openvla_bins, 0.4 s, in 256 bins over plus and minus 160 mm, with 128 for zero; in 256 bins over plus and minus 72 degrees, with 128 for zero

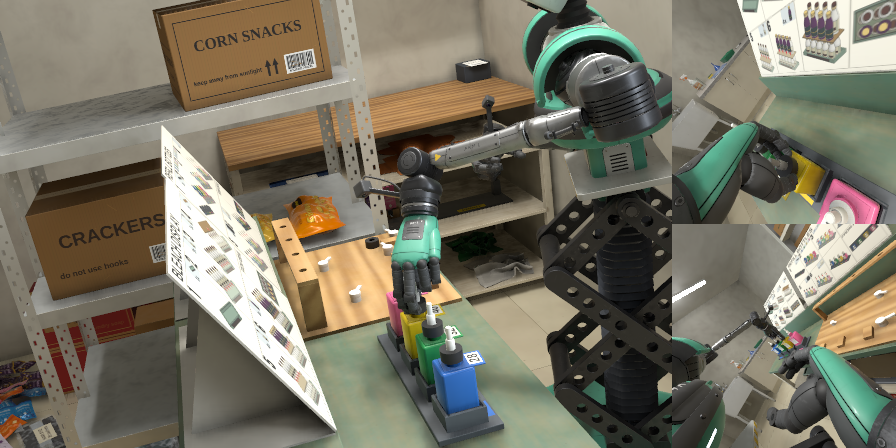R 372 -140 1716, 44 25 -86, -88 31 -37, 51, tips 15 14 124, 24 80 126, 6 80 125, -10 40 66, -21 39 60. L 128 125 1289, 18 92 34, 32 -38 87, 24, tips 16 -27 124, 24 -65 125, 6 -67 125, -10 -40 60, -21 -39 54. Base. Camera 707, -17 -92 -34

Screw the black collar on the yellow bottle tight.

128 128 128 128 128 128 135 128 128 128 128 128 128 128 128 128 128 128 128 128 128 128 129 128 128 141 196 153 24 128 125 126 128 129 128 128 129 128 128 127 126 128 127 127 128 128 128
